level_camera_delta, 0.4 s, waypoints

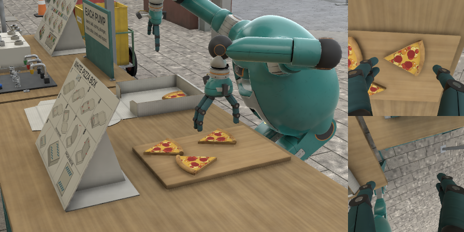R -87 476 2095, -7 96 27, -20 -28 94, 126, tips 0 -75 145, 12 73 147, -12 74 147. L 133 571 1376, -1 100 -1, 91 1 42, 116, tips 0 67 146, 12 -66 147, -12 -66 146. Base. Camera 647, 0 37 93, 100 0 0

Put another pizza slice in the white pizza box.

R500500500500500500499i500500500m500499500 L500546502500501500501t500500500i500500500m500500500 B500500500
